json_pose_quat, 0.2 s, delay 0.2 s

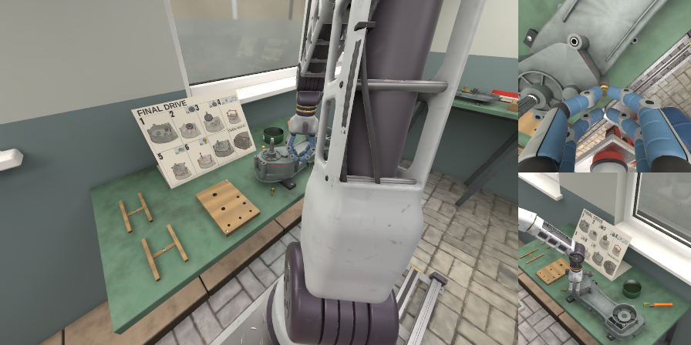R 623 -309 124, -6 6 -100, -71 -70 0, 5, tips 19 -10 147, 18 11 146, -18 10 145, -18 -9 145. Base. Head -39 40. Camera 303 136 490, 59 -48 -64, -63 -77 0
{"arm": {"position": [0.623, -0.309, 0.124], "rotation": [0.017, -0.921, 0.387, 0.042], "gripper": 0.005, "thumb": [0.019, -0.010, 0.147], "index": [0.018, 0.011, 0.146], "middle": [-0.018, 0.010, 0.145], "ring": [-0.018, -0.009, 0.145]}, "base": [0.000, 0.000, 0.000], "head": [-0.685, 0.699]}

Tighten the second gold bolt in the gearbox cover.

{"arm": {"position": [0.630, -0.305, 0.125], "rotation": [0.031, -0.795, 0.604, 0.039], "gripper": 0.011, "thumb": [0.018, -0.016, 0.147], "index": [0.018, 0.016, 0.146], "middle": [-0.018, 0.016, 0.146], "ring": [-0.018, -0.016, 0.146]}}
